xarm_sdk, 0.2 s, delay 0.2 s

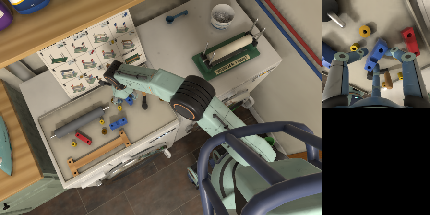R 541 277 44, 0 1 -100, 29 -96 -1, 43, tips 0 -30 146, 25 15 147, -26 15 147. Base. Camera 127 325 1125, 25 -15 -96, -51 -86 0
arm.set_servo_cartesian([541.5, 277.4, 44.4, -179.6, -0.1, 16.6])
arm.set_gripper_position(259)
arm.move_thumb(0.0, -30.1, 146.4)
arm.move_index(25.4, 14.6, 146.6)
arm.move_middle(-25.5, 14.7, 146.7)
base.move(0.0, 0.0, 0.0)

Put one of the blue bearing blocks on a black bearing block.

arm.set_servo_cartesian([541.4, 277.4, 44.5, -179.5, -0.2, 16.6])
arm.set_gripper_position(145)
arm.move_thumb(0.0, -19.1, 146.4)
arm.move_index(15.4, 8.6, 146.6)
arm.move_middle(-14.5, 8.7, 146.8)
base.move(0.0, 0.2, 0.0)
